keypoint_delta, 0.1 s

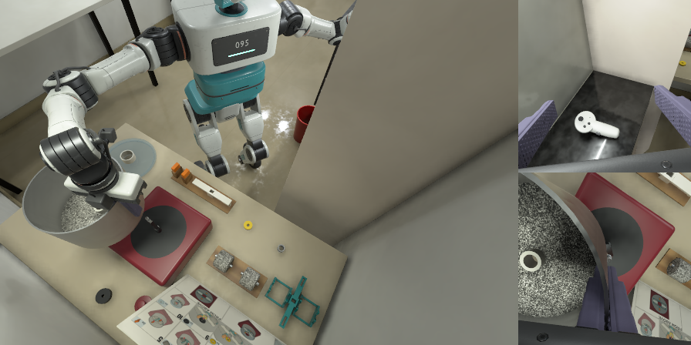R -263 593 212, 1 100 -1, 99 -1 -14, 3. L 446 490 719, -6 52 -85, -100 -6 4, 128. Base. Camera 1627, 7 87 49, 100 -8 0

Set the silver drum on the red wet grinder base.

R535494497491499501482501502 L501501502500499499500499499 B500500500
